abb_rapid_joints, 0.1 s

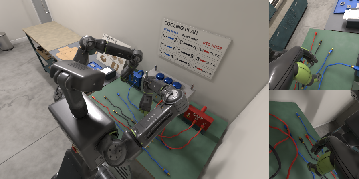R joints 113 11 -121 89 -47 95 36, 398 -91 145, 9 -2 -100, -88 -46 -7, 30, tips 15 24 124, 24 69 125, 7 69 125, -10 40 66, -22 40 60. L joints 128 21 -125 87 -54 98 13, 469 165 242, 26 -9 -96, 74 -62 26, 30, tips 15 -24 124, 24 -70 126, 7 -70 125, -10 -41 66, -21 -39 59. Torso joints 446. Base. Camera -85 -413 922, 52 49 -70, 70 -72 2
T_ROB_R: MoveAbsJ [112.9,11.5,-121.1,88.6,-47.3,94.8,36.1], vmax, fine, tool0;
T_ROB_R: g_MoveTo 30.2;
T_ROB_R: Set_thumb [14.9,24.1,124.1];
T_ROB_R: Set_index [24.1,69.3,125.1];
T_ROB_R: Set_middle [6.5,69.3,125.1];
T_ROB_R: Set_ring [-9.9,40.3,66.3];
T_ROB_R: Set_little [-21.7,39.6,59.6];
T_ROB_L: MoveAbsJ [127.5,20.8,-125.2,87.1,-53.7,97.9,13.1], vmax, fine, tool0;
T_ROB_L: g_MoveTo 30.4;
T_ROB_L: Set_thumb [14.9,-24.2,124.5];
T_ROB_L: Set_index [23.8,-69.7,125.5];
T_ROB_L: Set_middle [6.5,-69.6,125.3];
T_ROB_L: Set_ring [-9.8,-40.5,65.9];
T_ROB_L: Set_little [-21.4,-39.0,59.2];
Set_torso [445.7];
Set_base [0.0,0.0,0.0];

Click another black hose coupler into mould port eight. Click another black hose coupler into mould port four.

T_ROB_R: MoveAbsJ [108.6,8.0,-118.8,87.7,-45.0,90.1,48.1], vmax, fine, tool0;
T_ROB_R: g_MoveTo 30.4;
T_ROB_R: Set_thumb [14.8,24.1,124.2];
T_ROB_R: Set_index [24.1,69.6,125.1];
T_ROB_R: Set_middle [6.6,69.8,125.1];
T_ROB_R: Set_little [-21.6,39.6,59.7];
T_ROB_L: MoveAbsJ [129.4,26.9,-128.9,93.2,-51.8,98.4,19.2], vmax, fine, tool0;
T_ROB_L: g_MoveTo 30.3;
T_ROB_L: Set_thumb [14.8,-24.3,124.5];
T_ROB_L: Set_index [24.6,-69.7,125.5];
T_ROB_L: Set_middle [6.6,-69.5,125.2];
T_ROB_L: Set_ring [-9.8,-40.3,65.9];
T_ROB_L: Set_little [-21.2,-39.1,59.4];
Set_base [-0.1,0.0,0.0];
